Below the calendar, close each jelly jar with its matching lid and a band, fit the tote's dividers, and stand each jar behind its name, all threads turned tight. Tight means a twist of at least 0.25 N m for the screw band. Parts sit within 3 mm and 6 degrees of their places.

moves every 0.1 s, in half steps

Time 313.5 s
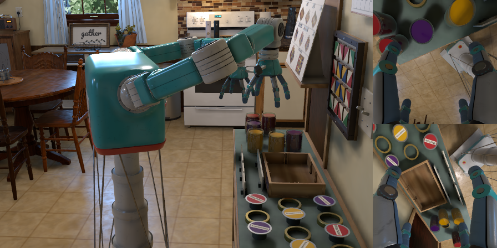C519 R562594566500600500474500597126t500427623i572500623m500572623r428500623e517554511 L552621676500600500526500403126t500573623i573500623m500427623r427500623e501577728

R498498500 L498498500
R498492500 L498492500
R498478498e508500497 L498478500e500480500
R498462498e512492496 L498462498e498460500
R498452498e512482498 L498450498e498450498
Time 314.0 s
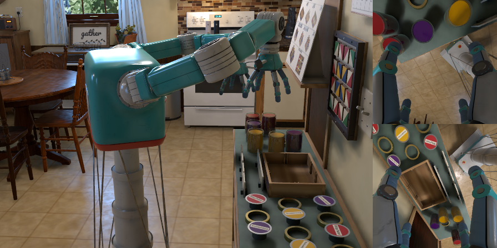C519 R562589566500600500474500597126t500427623i572500623m500572623r428500623e518553511 L552615676500600500526500403126t500573623i573500623m500427623r427500623e501573728

R496444501e511476502 L498444498e498450498
R498448500e509474503 L498448500e498452498
R500458498e506476501 L498458500e498460500
R498462498e506478499 L498462500e500464500
R498462500e508478501 L498462498e500462500
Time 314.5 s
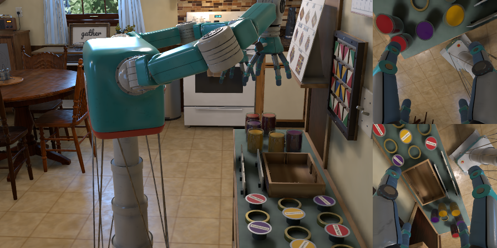C519 R562577566500600500475500597126t500427623i572500623m500572623r428500623e520546511 L552603677500600500526500403126t500573623i573500623m500427623r427500623e501560727

R498468500e508480499 L498468498e500464500
Re506492499 Le500478500
L498496500
hold
R498494500
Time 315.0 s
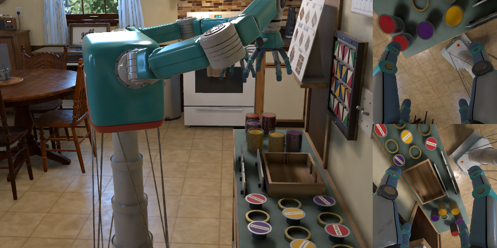C519 R563574566500600500475500597126t500427623i572500623m500572623r428500623e521544511 L552601677500600500526500403126t500573623i573500623m500427623r427500623e501555728

hold
hold
B493500493
B479500479
R489494496 L491492495 B466501463
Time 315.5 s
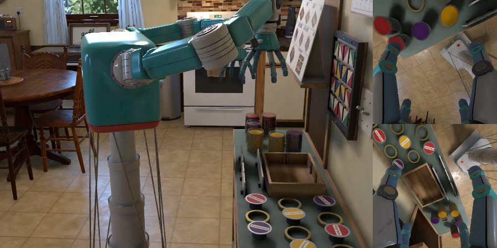C519 R556575561499600499478500598126t500427623i572500623m500572623r428500623e514544508 L550601672499600500522500402126t500573623i573500623m500427623r427500623e499555725

R480490492 B455501451
L489492494 B447500443
R498498500 B444499435
L506502500 B445499430
B452498432
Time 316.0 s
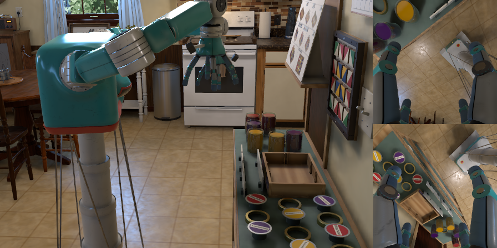C519 R513574538500600500495500600126t500427623i572500623m500572623r428500623e466544494 L526600648500600500505500400126t500573623i573500623m500427623r427500623e487555710

B462496440
B475495449
B491495459
L505500498 B507495467
B521495469
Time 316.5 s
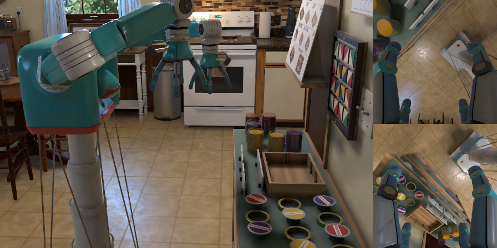C519 R494574523500600500509500600126t500427623i572500623m500572623r428500623e438544487 L522600630500600500491500400126t500573623i573500623m500427623r427500623e489555698

B534494466
B545494463
R506500498 B552493456
B556492448
R499498498 B557491449
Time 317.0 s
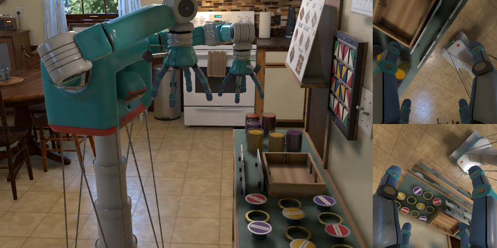C519 R496574501500600500532500595126t500427623i572500623m500572623r428500623e432544478 L548600598500600500468500405126t500573623i573500623m500427623r427500623e529555672

B555489458
B548488467
B538487478
L495496503 B527486493
R492494507 L491494508 B515484510
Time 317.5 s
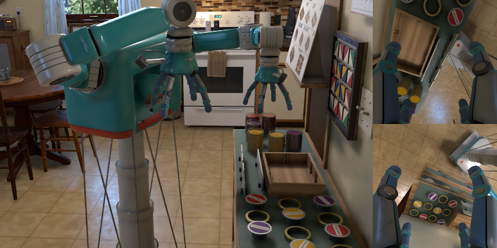C519 R495574484500600500547500588126t500427623i572500623m500572623r428500623e427544473 L563601572500600500453500412126t500573623i573500623m500427623r427500623e559555645

B506483524
B502484524
B503486521
B503487529
B503487543
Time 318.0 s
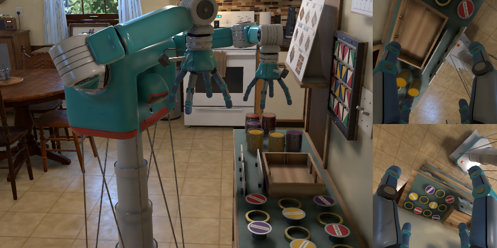C519 R509574490500600500536500593126t500427623i572500623m500572623r428500623e441544470 L566600585500600500464500407126t500573623i573500623m500427623r427500623e555555655

B503489549
R501496504 L501498504 B503490557
B503492565
R500498500 B503494571
B503496574
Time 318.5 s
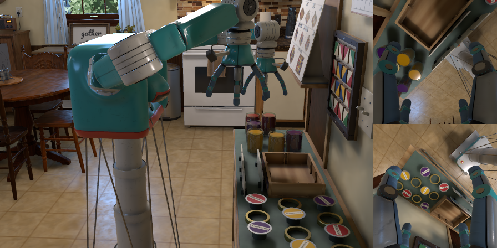C519 R535574506500600500514500599126t500427623i572500623m500572623r428500623e472544471 L568600612500600500486500401126t500573623i573500623m500427623r427500623e542555677

R501498502 L499498503 B503498577
B502501578
B501503578
R498496501 L498496501 B502506575
B502509571
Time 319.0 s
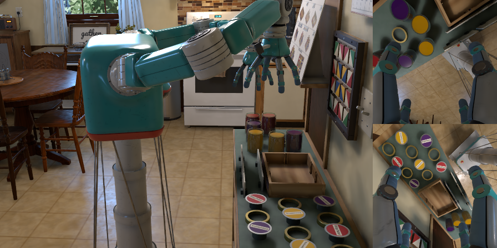C519 R561574534500600500485500599126t500427623i572500623m500572623r428500623e511544482 L562600645500600500515500401126t500573623i573500623m500427623r427500623e519555699

R501498502 B501511565
B501514558
B501516551
R498498498 B501519541
B501520536
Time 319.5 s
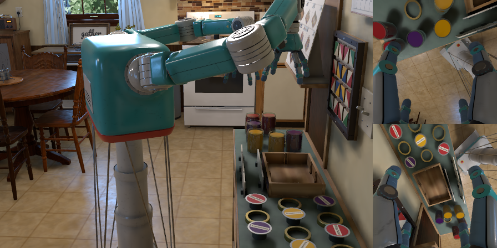C519 R574574555500600500466500594126t500427623i572500623m500572623r428500623e537544496 L554600664500600500534500406126t500573623i573500623m500427623r427500623e500555710

L498496498 B502521529
B503523518
hold
R498496496 L500498498
R494496494
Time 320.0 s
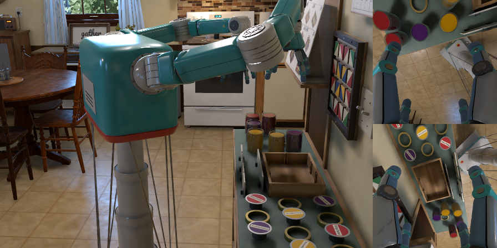C519 R577574561500600500462500592126t500427623i572500623m500572623r428500623e543544501 L552600669500600500538500408126t500573623i573500623m500427623r427500623e494555712

hold
hold
hold
hold
L496496496
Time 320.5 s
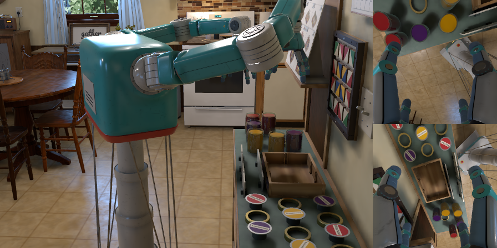C519 R576574560500600500462500593126t500427623i572500623m500572623r428500623e543544500 L552600668500600500538500407126t500573623i573500623m500427623r427500623e494555712

hold
hold
B500500500
Re492482498
Re488472498
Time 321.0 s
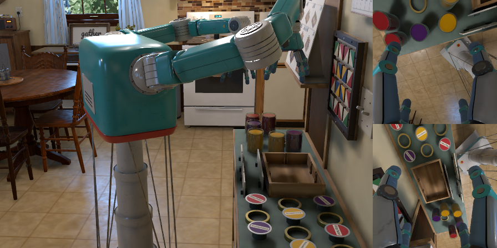C519 R576574560500600500462500593126t500427623i572500623m500572623r428500623e542542500 L551600668500600500538500407126t500573623i573500623m500427623r427500623e494555712

Re486472496
Re488474498
Re488476498
Re488474500
hold
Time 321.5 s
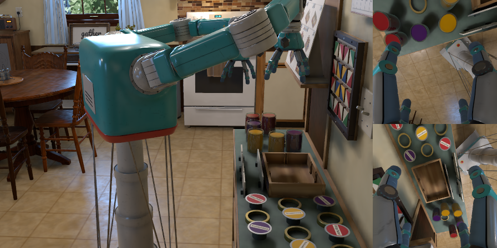C519 R576574560500600500462500593126t500427623i572500623m500572623r428500623e539535500 L552600668500600500538500407126t500573623i573500623m500427623r427500623e494555712

hold
hold
hold
hold
hold
